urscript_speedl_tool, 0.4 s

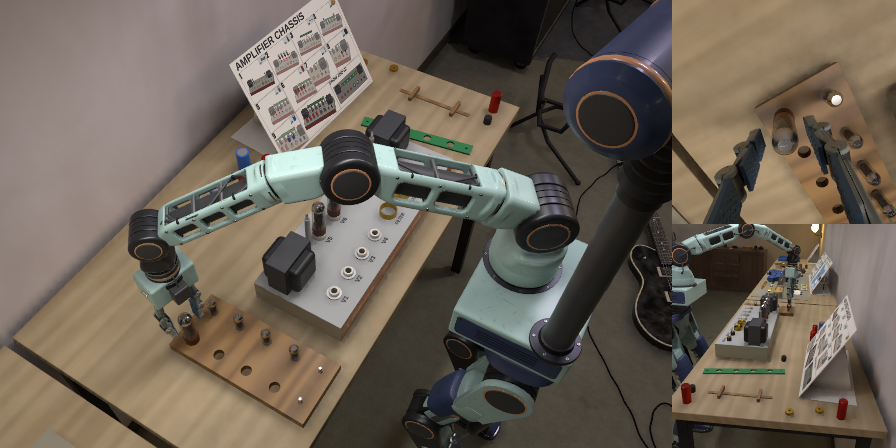R -311 1114 630, 1 100 1, 71 -1 71, 51. Base. Camera 2040, 0 79 62, 100 0 0

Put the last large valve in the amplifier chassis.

speedl(in_tool([0.000, 0.001, 0.018, 0.00, 0.00, 0.00]), a=5)
rq_move(161)
set_base([0.000, 0.000, 0.000])
